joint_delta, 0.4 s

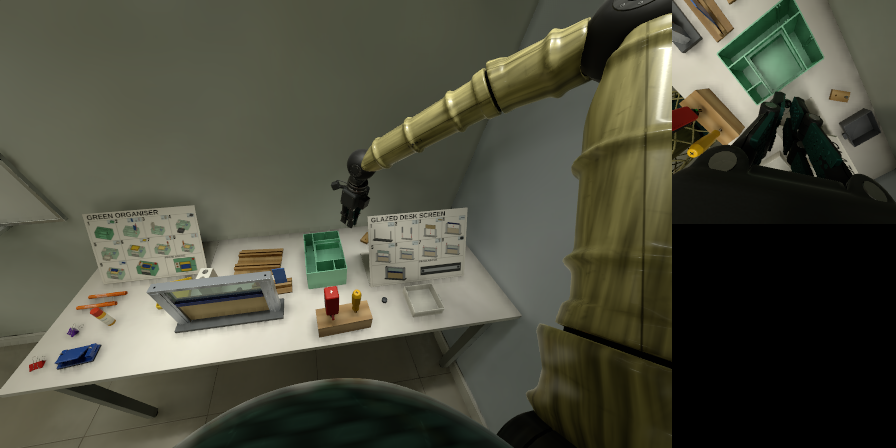R joints 134 26 30 109 122 40 10, 737 -144 299, 13 10 -99, 65 -76 0, 10. Torso joints 719. Base. Camera 133 -12 825, 74 -10 -66, -14 -99 0

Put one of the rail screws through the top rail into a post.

R499499500499500500500490 B500500530
